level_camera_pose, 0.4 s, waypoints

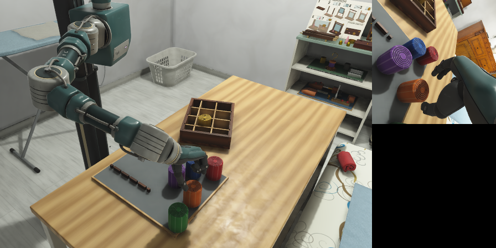R 40 583 586, 31 94 -12, 57 -9 81, 60, tips 16 10 124, 21 85 126, 4 86 125, -10 40 66, -21 39 59. Base. Camera 689, 2 56 83, 100 -4 0
R510646397531594488557491581060t500500500i500500500m500500500r500500500l500500500 B500500500

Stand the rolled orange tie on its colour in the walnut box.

R510652397531594488557492582063t499497500i503501499m502500500
